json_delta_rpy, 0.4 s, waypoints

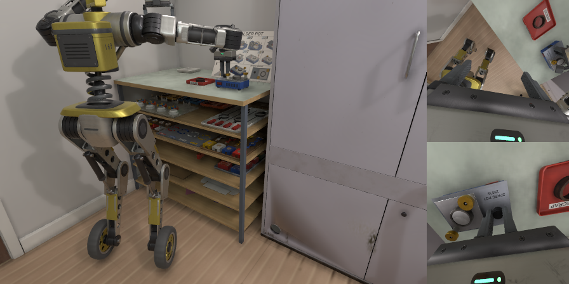R 431 -435 914, 1 0 -100, 43 90 0, 21. L 319 -141 1167, 0 0 -100, 20 -98 0, 110. Base. Camera -974 -631 1156, 90 17 -41, 18 -98 -3

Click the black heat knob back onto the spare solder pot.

{"right": {"position": {"x": 0.0, "y": 0.1, "z": -6.0}, "rotation": {"roll": 0.1, "pitch": 0.4, "yaw": 0.1}, "grip": 0.00}, "left": {"position": {"x": 1.3, "y": -1.0, "z": -0.7}, "rotation": {"roll": 0.1, "pitch": 0.1, "yaw": 0.0}}, "base": {"forward": 0.1, "left": 0.1, "turn_left": 0.0}}
